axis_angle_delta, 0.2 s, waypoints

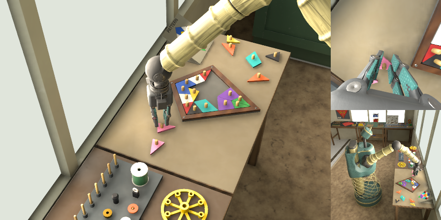R 806 -270 39, 0 1 -100, -92 -39 0, 24. Base. Camera 523 787 1281, 16 -65 -74, -97 -23 -2

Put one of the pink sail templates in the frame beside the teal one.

position: -0.1 0.0 -0.7; rotation: 0.04 -0.07 1.00 0.5; gripper: 0.7
